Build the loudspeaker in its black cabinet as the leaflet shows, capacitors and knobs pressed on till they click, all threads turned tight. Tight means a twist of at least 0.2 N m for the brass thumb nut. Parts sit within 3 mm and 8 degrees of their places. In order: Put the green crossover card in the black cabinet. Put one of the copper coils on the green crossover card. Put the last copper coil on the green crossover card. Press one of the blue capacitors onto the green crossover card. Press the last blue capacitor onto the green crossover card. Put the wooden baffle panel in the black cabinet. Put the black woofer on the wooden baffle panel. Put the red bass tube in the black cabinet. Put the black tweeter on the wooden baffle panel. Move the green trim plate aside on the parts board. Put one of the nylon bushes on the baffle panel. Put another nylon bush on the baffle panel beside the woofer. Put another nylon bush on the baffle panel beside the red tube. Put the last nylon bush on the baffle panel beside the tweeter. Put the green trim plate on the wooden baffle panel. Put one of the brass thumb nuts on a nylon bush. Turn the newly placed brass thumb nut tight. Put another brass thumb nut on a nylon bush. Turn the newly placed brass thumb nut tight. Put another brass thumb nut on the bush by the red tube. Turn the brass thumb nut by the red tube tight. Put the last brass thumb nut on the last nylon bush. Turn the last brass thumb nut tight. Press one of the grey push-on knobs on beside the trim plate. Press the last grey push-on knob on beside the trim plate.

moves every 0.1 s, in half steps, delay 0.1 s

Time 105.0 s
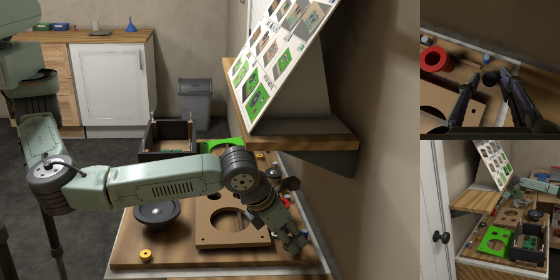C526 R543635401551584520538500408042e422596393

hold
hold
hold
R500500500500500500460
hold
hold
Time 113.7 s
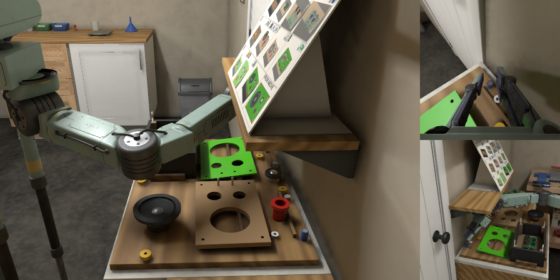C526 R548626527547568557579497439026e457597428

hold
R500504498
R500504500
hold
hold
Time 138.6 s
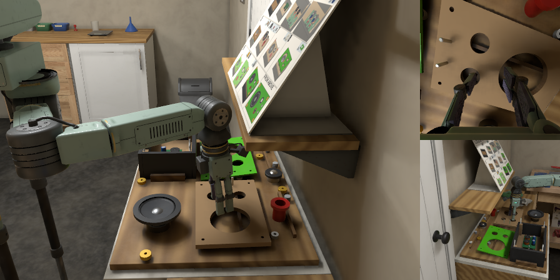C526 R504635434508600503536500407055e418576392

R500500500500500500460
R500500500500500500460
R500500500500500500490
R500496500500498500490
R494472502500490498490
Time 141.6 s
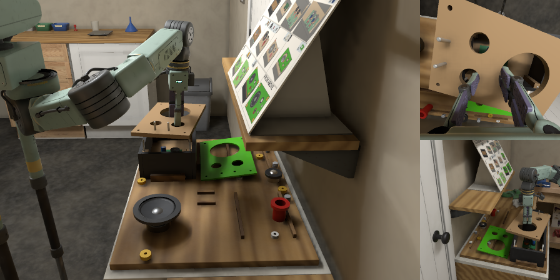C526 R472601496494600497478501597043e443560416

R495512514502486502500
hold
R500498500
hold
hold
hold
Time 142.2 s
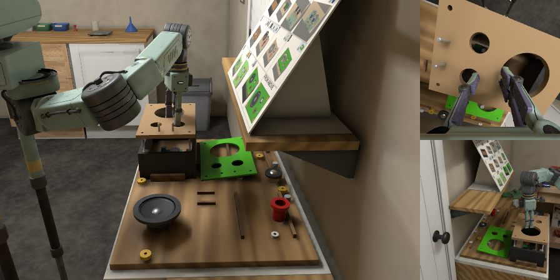C526 R470603501494600497464500593043e446562419

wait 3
R500508502
R502516502500502502500
R502514502
R500508500
R498504500
R500506500
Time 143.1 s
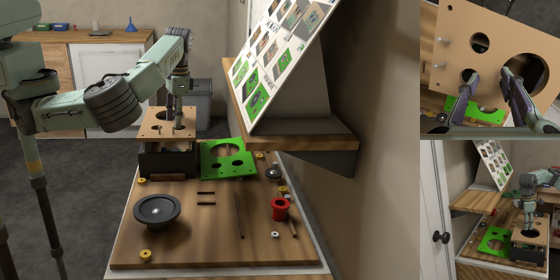C526 R470606501493600497465500594043e447563419

R500508500
R500508500
R500504500
hold
hold
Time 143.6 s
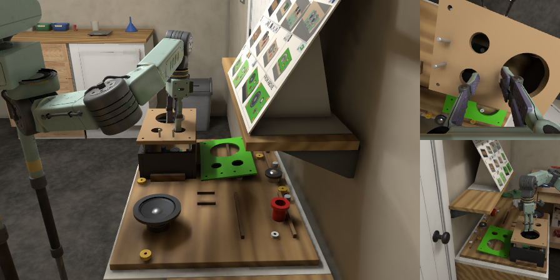C526 R470608501493600497465500594043e447564418

hold
R500512500
R500524500
R500532500
R500528500
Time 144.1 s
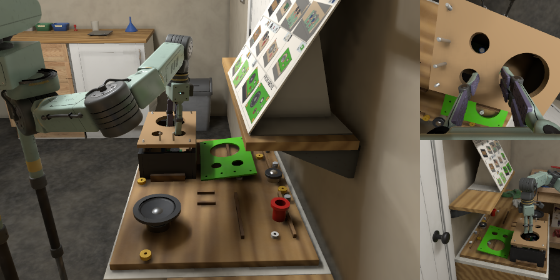C526 R470612501493600497465500594043e447566418

R500518500
R500510500500500500510
R498502500500500500508
hold
hold
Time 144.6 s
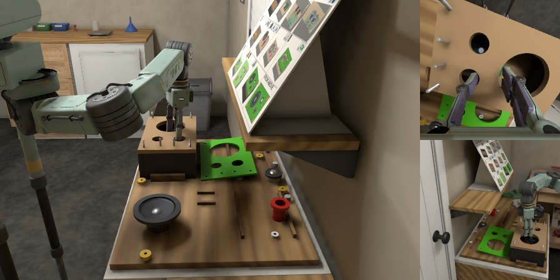C526 R470616501493600497465500594051e448568418

R500496498
R500476490500502498500
R499454476500506498500
R496444446498514498500
R495450416498522498540e434470443
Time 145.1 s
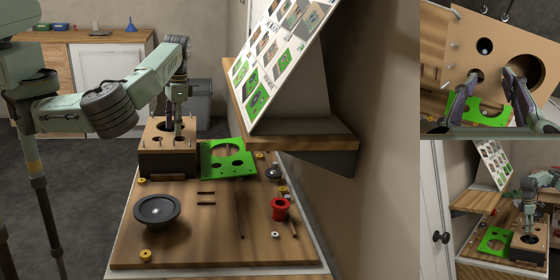C526 R470609498494600497468500595052e446566416

R494464398500526498540e407458432
R494474390500526498540e399466432
R494484390500524498540
R494494388500524498540
R494502386500526498540e410516448
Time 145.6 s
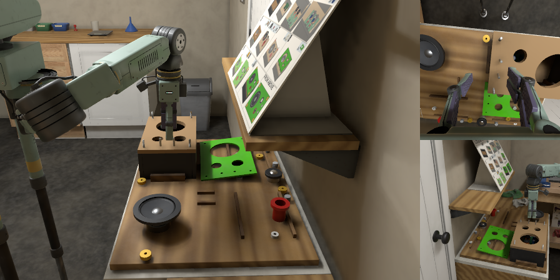C526 R468601470496600499490501599074e424559399

R494508388498526498540e400490460
R496518392498524498533e405492468
R494528392500524498500e415514469
R494542396500524498500e425534471
R494552402498524496500
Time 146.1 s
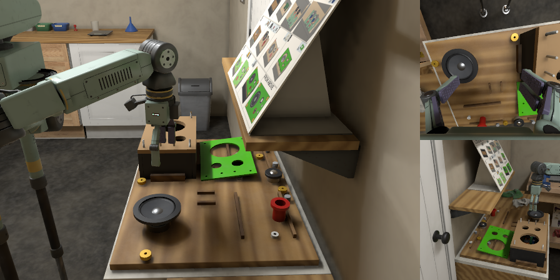C526 R466606441498600500512500599118e399562388

R497564414498522496500
R497572420500520498500
R496570440500516500500
R498556462500510498500
R499534484498504498500
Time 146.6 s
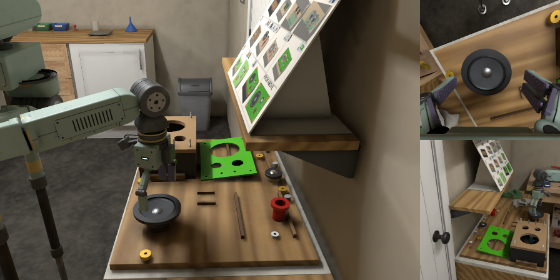C526 R465624420500600501530499595120e384575383

R500516496
R500506502
hold
R500500500
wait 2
R502512500
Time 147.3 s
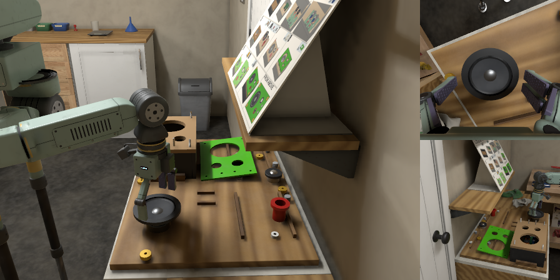C526 R465627420500600500531500595120e384576383

R502522500
R502524500
R500516500
R500508500
hold
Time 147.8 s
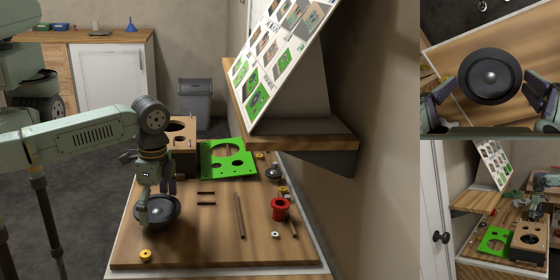C526 R466631420500600500530500595120e384578382

hold
R500500500500500500460
R500500500500500500460
R500500500500500500460
R500500500500500500460
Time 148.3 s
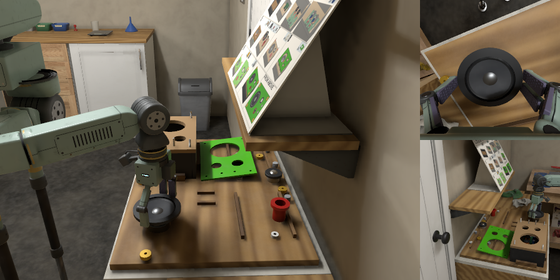C526 R466631420500600500530500595116e384578382

R500500500500500500490
R500500500500500500490
R500496502500500500490
R500474506
R501444514
R499418530
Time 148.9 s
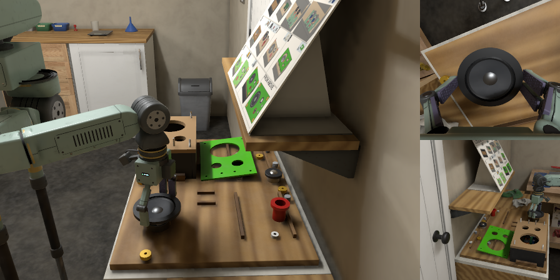C526 R466630420500600500531500595115e384577383

R500404548
R499406564
R499412574
R497428584e543444522
R500438596e549444526
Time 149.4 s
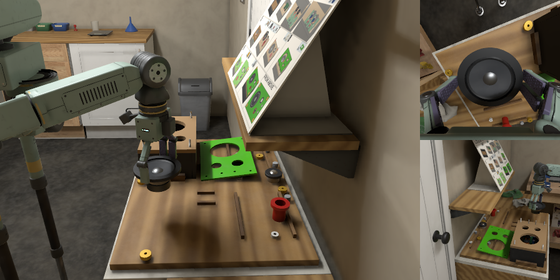C526 R465607433500600500531500595115e391565386

R500452604e555448530
R498466606e557454534
R498476608e562458538
R498482612e578476539
R498490612e588494541
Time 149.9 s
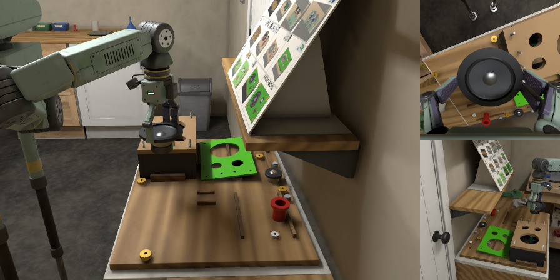C526 R465596460500600499531501595115e405551394

R498498610e596506546
R500504610e596508554
R500510610e588502561
R498520612e593516568
R498526608e585514571
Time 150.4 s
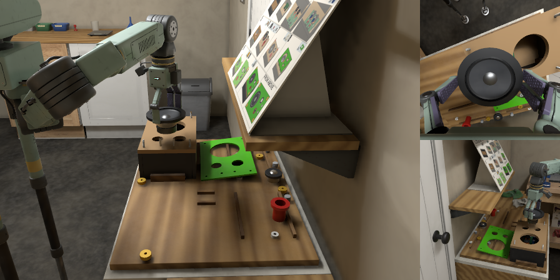C526 R465597490500600499531501595115e430551408

R498530602e571508573
R498530596e571522573
R499532570e556534554
R501530538
R501518514
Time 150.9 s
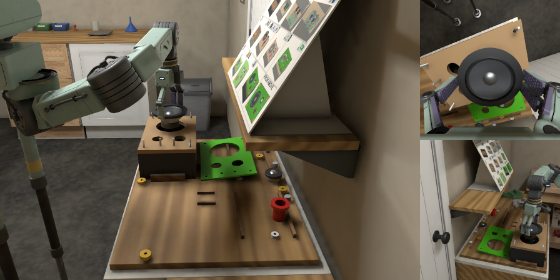C526 R464605515500600499531501595115e449556427

hold
hold
hold
hold
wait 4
R498506500
